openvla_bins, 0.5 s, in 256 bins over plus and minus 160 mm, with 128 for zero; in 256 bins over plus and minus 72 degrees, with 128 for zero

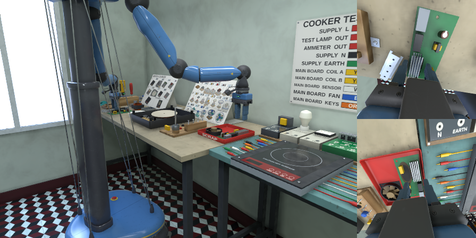R 322 -11 1273, 2 97 23, 57 18 -80, 38. L -499 -89 1955, 2 97 23, 59 18 -79, 47. Base. Camera 412, -2 -97 -24

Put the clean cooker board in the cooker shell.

128 128 128 128 128 128 102 128 139 131 128 129 128 56 128 128 128
